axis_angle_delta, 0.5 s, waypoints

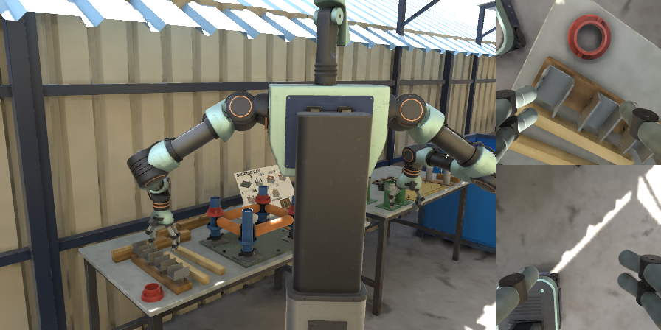R 419 -387 320, 30 0 -96, 0 -100 0, 73, tips 0 -46 145, 12 45 147, -12 45 147. L 322 546 181, 0 0 -100, 32 95 0, 76, tips 0 47 146, 12 -46 147, -12 -46 147. Base. Camera -1142 191 827, 98 2 -22, 2 -100 1

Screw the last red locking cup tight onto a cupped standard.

right position: 0.1 -0.1 -0.1; rotation: 0.25 0.93 -0.28 0.1; gripper: 7.4; thumb: 0.0 -0.1 0.0; index: 0.0 0.0 0.0; middle: 0.0 0.1 0.0
left position: -5.4 3.8 -9.7; rotation: 0.03 0.03 1.00 3.5; gripper: 7.6; thumb: 0.0 0.0 0.0; index: 0.0 0.0 0.0; middle: 0.0 0.0 0.0
base: 0.0 0.0 0.0
